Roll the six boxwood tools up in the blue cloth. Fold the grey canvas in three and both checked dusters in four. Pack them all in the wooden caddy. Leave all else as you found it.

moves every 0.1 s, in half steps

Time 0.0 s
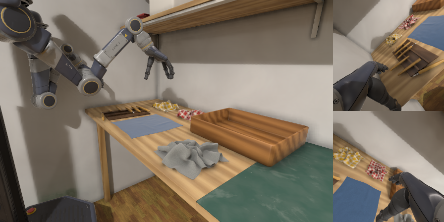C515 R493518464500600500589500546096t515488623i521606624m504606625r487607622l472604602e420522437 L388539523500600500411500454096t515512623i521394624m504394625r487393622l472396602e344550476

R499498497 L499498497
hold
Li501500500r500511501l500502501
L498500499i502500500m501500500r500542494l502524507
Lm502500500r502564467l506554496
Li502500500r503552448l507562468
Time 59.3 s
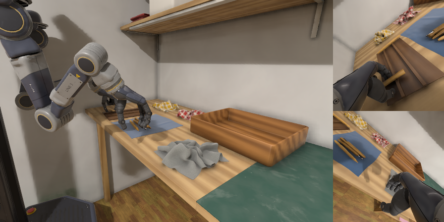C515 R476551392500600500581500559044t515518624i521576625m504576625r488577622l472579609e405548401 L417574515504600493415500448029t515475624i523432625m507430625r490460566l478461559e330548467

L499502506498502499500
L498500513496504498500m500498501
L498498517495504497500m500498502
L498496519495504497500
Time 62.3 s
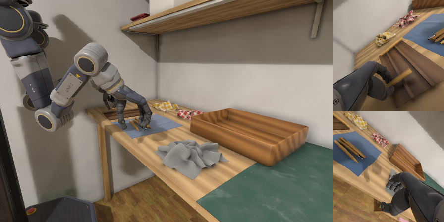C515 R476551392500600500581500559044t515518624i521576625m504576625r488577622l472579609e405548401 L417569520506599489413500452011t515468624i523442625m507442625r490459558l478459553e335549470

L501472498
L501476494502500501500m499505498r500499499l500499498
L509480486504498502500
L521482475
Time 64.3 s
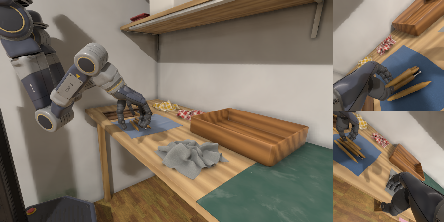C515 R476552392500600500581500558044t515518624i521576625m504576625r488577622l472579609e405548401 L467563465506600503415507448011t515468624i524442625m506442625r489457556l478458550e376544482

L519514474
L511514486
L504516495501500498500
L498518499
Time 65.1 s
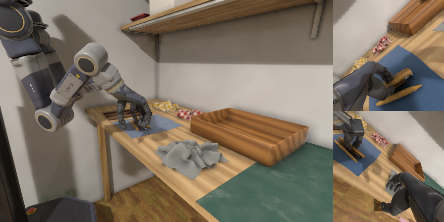C515 R476552392500600500581500559044t515518624i521576625m504576625r488577622l472579609e405548401 L470570461506600504415507448011t515468624i524442625m506442625r489457556l478458550e377543481

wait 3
L497498501
hold
hold
L498500504
L500502504
L501500503
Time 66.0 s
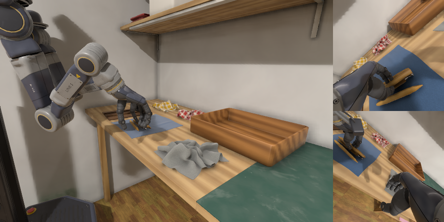C515 R476552392500600500581500559044t515518624i521576625m504576625r488577622l472579609e405548401 L470570462506600504415507448011t515468624i524442625m506442625r489457556l478458550e377543481

hold
hold
hold
Lt501495498i499503499m500502499
Lt499500500i500501500m500501500
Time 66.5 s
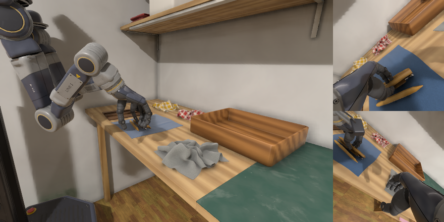C515 R476552392500600500581500559044t515518624i521576625m504576625r488577622l472579609e405548401 L471570462506600504415507448011t515469624i524442625m506442625r489457556l478458550e377543481

Lt500501500i500498500m500498500
Lt500502500i500497500m500497500
Lt500503500i500495500m500496500
Lt500504500i500494500m500493500r500501502l500501501
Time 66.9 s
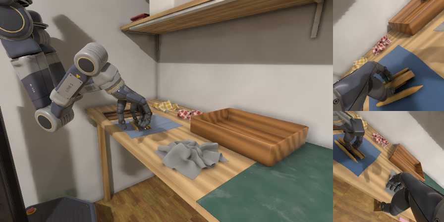C515 R476552392500600500581500559044t515518624i521576625m504576625r488577622l472579609e405548401 L471570462506600504415507448018t515472624i524438625m506439626r489457556l478458550e377543481

Lt500502500i500495500r501504504l501502505
Lr500501505l500502504
Lr500501503l501502506
Lr500499505
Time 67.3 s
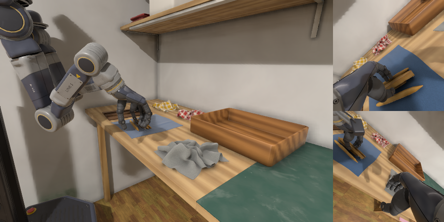C515 R476552392500600500581500559044t515518624i521576625m504576625r488577622l472579609e405548401 L471570462506600504415507448024t515473624i524434625m506434626r490459561l478461556e377543481

Ll501501504
hold
Lr500500502
hold
Lr500501501
L496490503r500501501
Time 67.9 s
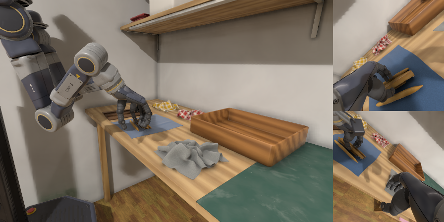C515 R476552392500600500581500559044t515518624i521576625m504576625r488577622l472579609e405548401 L471570462506600504415507448024t515473624i524434625m506434626r490459565l479461559e377543481

L496472505
L494462508500498500500
L490464511
L492472521500498500500
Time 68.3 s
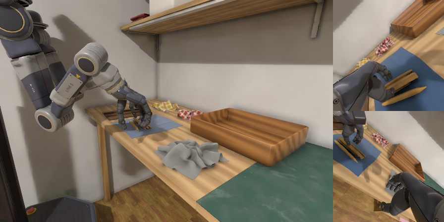C515 R476552392500600500581500559044t515518624i521576625m504576625r488577622l472579609e405548401 L470564463506600504415507447024t515473624i524434625m506434626r490460566l479461559e378543481

L491482536500496500500
L491490556501496498500
L493494574501496498500
L492494590501496498500
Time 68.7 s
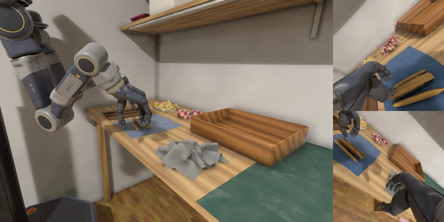C515 R476552392500600500581500559044t515518624i521576625m504576625r488577622l472579609e405548401 L468561472507600504417508445024t515473624i524434625m506434626r490460566l479461559e375544484

L491494600502494496500
L491496605501494498500
L493496606501494498500
L493496601504494497500
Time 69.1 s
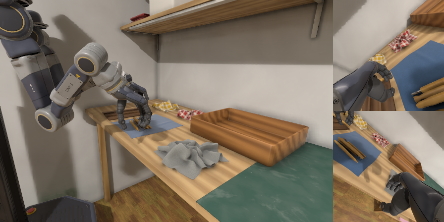C515 R476551392500600500581500559044t515518624i521576625m504576625r488577622l472579609e405548401 L467560498508600505420509441024t515473624i524434625m506434626r490460566l479461559e371545488

L491498591503494499500e491500522
L489502582
L490506575501496498500
L490514566
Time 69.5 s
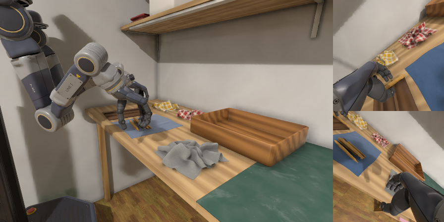C515 R476551392500600500581500559044t515518624i521576625m504576625r488577622l472579609e405548401 L466561516508599506422510439024t515473624i524434625m506434626r490460566l479461559e369545492

L490524557500496500500
L492528543
L496526522
L497522507
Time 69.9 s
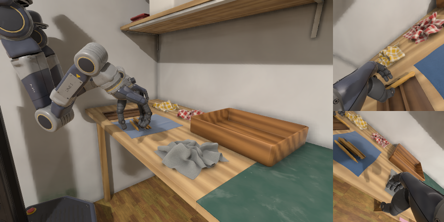C515 R476551392500600500581500559044t515518624i521576625m504576625r488577622l472579609e405548401 L464567526508599506423510438024t515473624i524434625m506434626r490460566l479461559e367545493

L496522503
L499520502
L499516502
L498510499
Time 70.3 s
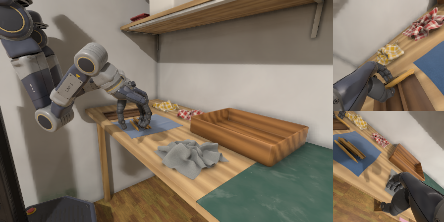C515 R476551392500600500581500558044t515518624i521576625m504576625r488577622l472579609e405548401 L464571526508599507423510437024t515473624i524434625m506434626r490460566l479461559e366546492

hold
hold
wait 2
Lt500496500i500504500m500505500
hold
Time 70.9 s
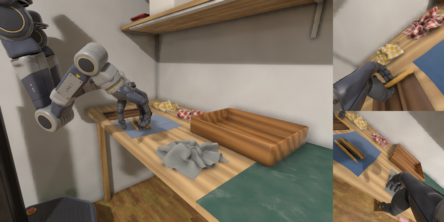C515 R476551392500600500581500559044t515518624i521576625m504576625r488577622l472579609e405548401 L464572526508599507423510437023t515472624i524435625m506434626r490460566l479461559e366546492

Lt500496500i500505500m500506500
Lt500496500i500505500m500506500
Lt500496500i500505500m500506500
Lt500501500i499505500m500503499
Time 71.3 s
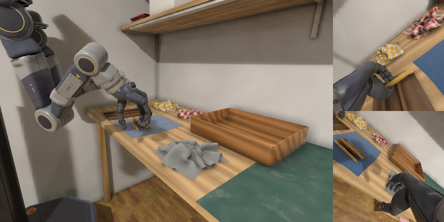C515 R476551392500600500581500559044t515518624i521576625m504576625r488577622l472579609e405548401 L464572526508599507423510437013t515469625i524440626m506441626r490460566l479461559e366546492

Lt501497499i499501499
Lt501492498i499502499m500503498r500500498l500499499
Lt501487496i499502498m500503498r500500497l501500497
Lt501489497
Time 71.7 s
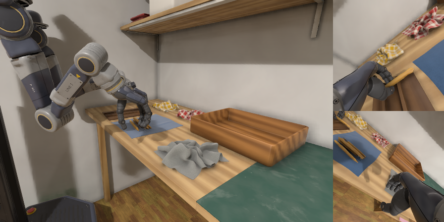C515 R476551392500600500581500559044t515518624i521576625m504576625r488577622l472579609e405548401 L464572526508599507423510437012t515468624i524441625m506442625r490460564l479461558e366546492

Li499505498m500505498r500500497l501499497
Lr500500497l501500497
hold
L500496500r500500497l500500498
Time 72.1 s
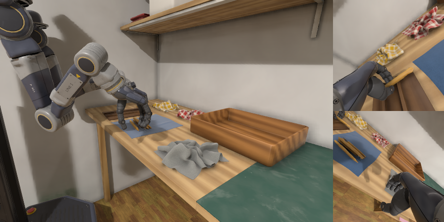C515 R476551392500600500581500559044t515518624i521576625m504576625r488577622l472579609e405548401 L464572526508599507423510437011t515467624i523441625m507442625r490460561l480461554e366546492

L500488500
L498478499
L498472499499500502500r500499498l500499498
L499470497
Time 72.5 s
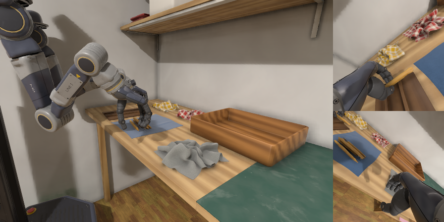C515 R476551392500600500581500559044t515518624i521576625m504576625r488577622l472579609e405548401 L464569526508599507423510437011t515467624i523441625m507442625r490460559l479460553e367546493

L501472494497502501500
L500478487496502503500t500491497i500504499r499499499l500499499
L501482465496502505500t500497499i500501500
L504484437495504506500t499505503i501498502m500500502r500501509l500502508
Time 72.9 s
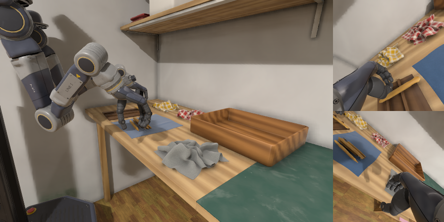C515 R476551392500600500581500559044t515518624i521576625m504576625r488577622l472579609e405548401 L465563522505600504422507438000t516458621i523445624m506446623r490459557l478459551e370544493

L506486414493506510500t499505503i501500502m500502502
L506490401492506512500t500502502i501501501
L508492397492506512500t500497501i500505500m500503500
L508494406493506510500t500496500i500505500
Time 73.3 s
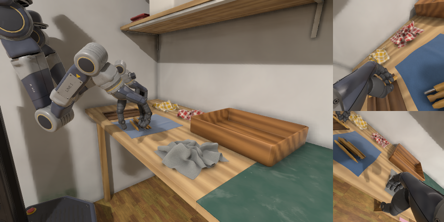C515 R476551392500600500581500558044t515518624i521576625m504576625r488577622l472579609e405548401 L466561504499600499419498441001t515462624i524445625m506448625r490460566l478461559e375543490

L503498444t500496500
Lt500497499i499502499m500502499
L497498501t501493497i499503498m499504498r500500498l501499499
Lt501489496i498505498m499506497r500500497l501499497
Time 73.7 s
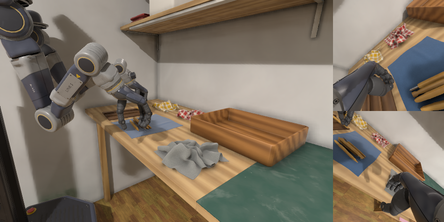C515 R476552392500600500581500559044t515518624i521576625m504576625r488577622l472579609e405548401 L467561494495600497418494443000t515459624i524449625m506449625r490460566l479461559e377542489

L497500507501500498500t501491497i499503499m499504498r500500498l501500498
L492502525503498495500t500500499i500497500m500497499
L489502546505498494500t500511501i501493500m501487501r500500502l500500502
L485502562506498492500t500515501i502486500m501484501l500500502
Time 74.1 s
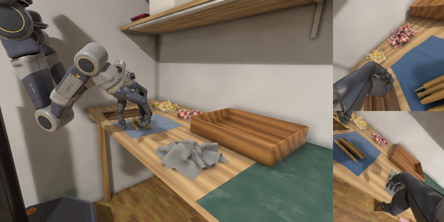C515 R476552392500600500581500559044t515518624i521576625m504576625r488577622l472579609e405548401 L466561500498600499419498442000t515459623i524447625m506446624r490460564l479461558e375543490

L483504567508498488500t500514501i500486500
L481504566508498488500l500500501
L482506560507498490500
L484510550506496492500
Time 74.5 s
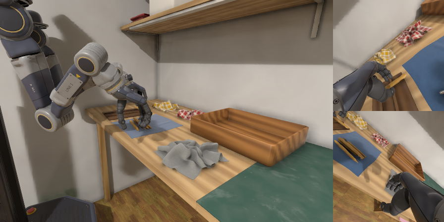C515 R476551392500600500581500559044t515518624i521576625m504576625r488577622l472579609e405548401 L463562513505600504419506441024t515473624i524434625m507434626r490460566l479461559e367546490

L485512540505496494500
L486516533505498494500
L487520527505498494500
L491520518
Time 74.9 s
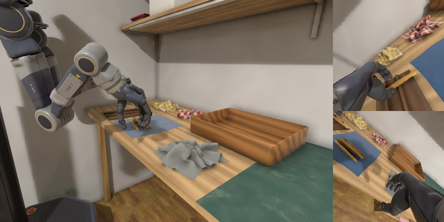C515 R476551392500600500581500559044t515518624i521576625m504576625r488577622l472579609e405548401 L460566522511599508421513440025t515473624i524433625m507434626r490460566l479461559e362548489

L496520509
L498520504
L499520502
L499516502
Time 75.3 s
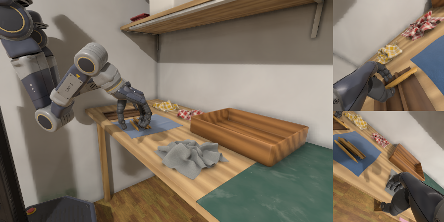C515 R476551392500600500581500559044t515518624i521576625m504576625r488577622l472579609e405548401 L460571523511599509422514440025t515473624i524433625m507434626r490460566l479461559e360548489

L498512499
hold
L498500499
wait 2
Lt500494500i500503500m500506499
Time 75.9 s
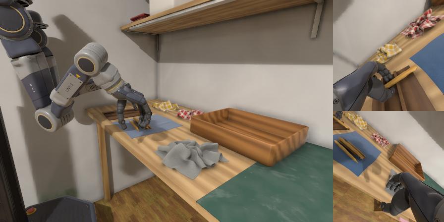C515 R476551392500600500581500559044t515518624i521576625m504576625r488577622l472579609e405548401 L460572524511599509422514440025t515473624i524433625m507434626r490460566l479461559e360548488

hold
Li500503501m500505500
Lt500496500i500504500m500504500
Lt500496500i500504500m500505500
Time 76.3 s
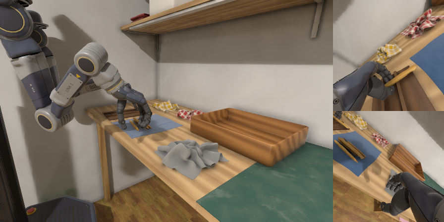C515 R476551392500600500581500559044t515518624i521576625m504576625r488577622l472579609e405548401 L460572524511599509422514440015t515468624i524436626m507439625r490460566l479461559e360548488

Lt500501500i500506500m500501500
hold
Lt500496499i500500499m499502499
Lt501489498i499500499m499505499r500500498l500500498
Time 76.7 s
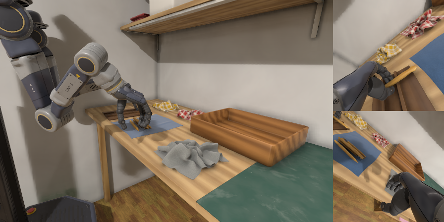C515 R476551392500600500581500559044t515518624i521576625m504576625r488577622l472579609e405548401 L460572524511599509422514440013t515469625i524441626m507440625r490460566l479461559e360548488

Lt501489497r500500497
Li499503499m500504498l501500497
Lt500493498m500505498r500500497
Lr500500497l501499498
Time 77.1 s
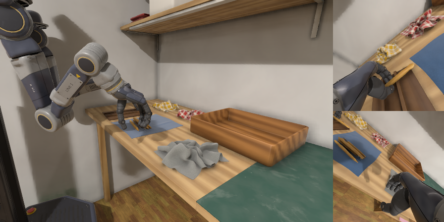C515 R476551392500600500581500559044t515518624i521576625m504576625r488577622l472579609e405548401 L460572524511599509422514440011t516466624i523439625m506441626r491460562l479461557e360548488

Ll500500498
Li500503499r500500497l500500498
hold
Lr499499498l500499498
L498496499
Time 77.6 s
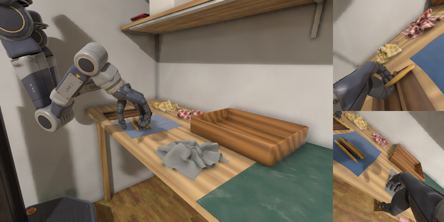C515 R476551392500600500581500559044t515518624i521576625m504576625r488577622l472579609e405548401 L460572524511599509422514440011t515466624i523439625m506441626r490460559l479460554e360548488

L498488499
L498480499r500499499l500499499
L499476497
L499476497497502501500
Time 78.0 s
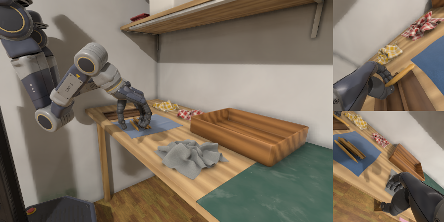C515 R476551392500600500581500559044t515518624i521576625m504576625r488577622l472579609e405548401 L460569523511599509422514439011t515467624i523439625m506441626r490459558l478459552e361548489

L501476498
L500478496499504502500
L502482481498504504500
L506486465497504505500
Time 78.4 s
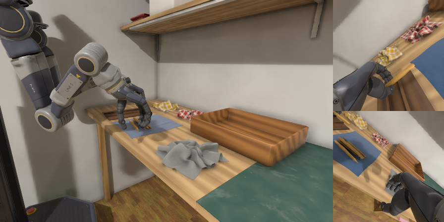C515 R476551392500600500581500559044t515518624i521576625m504576625r488577622l472579609e405548401 L461565521509599507420511441011t515467624i523439625m506441626r490459557l478459552e363547490

L510486443496506505500
L512486426495508506500
L512488415496508509500
L513490413496508509500
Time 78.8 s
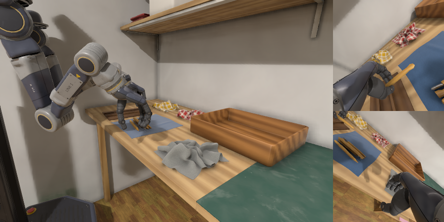C515 R476551392500600500581500558044t515518624i521576625m504576625r488577622l472579609e405548401 L463562506504600503416505445011t515467624i523439625m506441626r490459557l478459552e368546489

L513494418494508508500
L513496422495508506500
L513500427495506506500
L513502428495506506500
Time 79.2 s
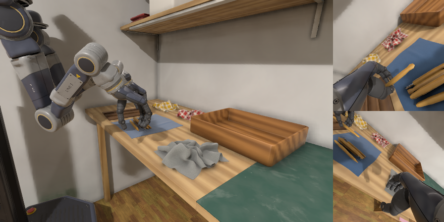C515 R476552392500600500581500559044t515518624i521576625m504576625r488577622l472579609e405548401 L466561490499600500414499449011t515467624i523439625m506441626r490459557l478459552e374544487

L513504427494506508500
L514506429495506506500t499493498m500505498r500499500
L514508435497506507500
L510510447497506505500
